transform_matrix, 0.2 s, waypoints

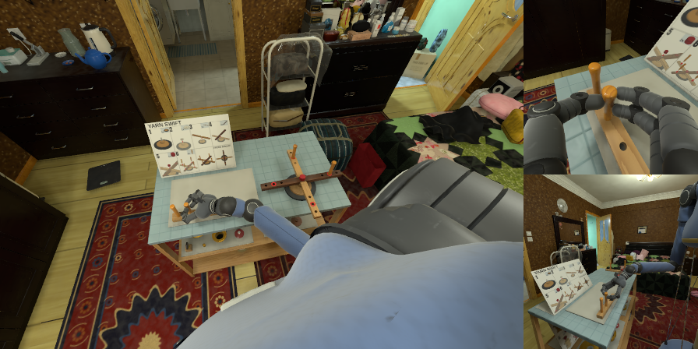R 690 -25 94, 69 52 -50, 60 -80 1, 12, tips 0 -20 158, 15 15 160, -15 13 161. Base. Head -34 52. Camera 115 -47 941, 50 -34 -79, -56 -83 0
matrix: 0.398 0.605 0.690 0.690 0.309 -0.796 0.520 -0.025 0.863 0.006 -0.504 0.094; gripper: 0.012; thumb: 0.000 -0.020 0.158; index: 0.015 0.015 0.160; middle: -0.015 0.013 0.161
base: 0.000 0.000 0.000
head: -0.599 0.915

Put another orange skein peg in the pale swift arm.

matrix: 0.399 0.605 0.689 0.690 0.308 -0.797 0.520 -0.025 0.864 0.005 -0.504 0.099; gripper: 0.000; thumb: 0.000 -0.008 0.151; index: 0.015 0.004 0.155; middle: -0.015 0.000 0.154
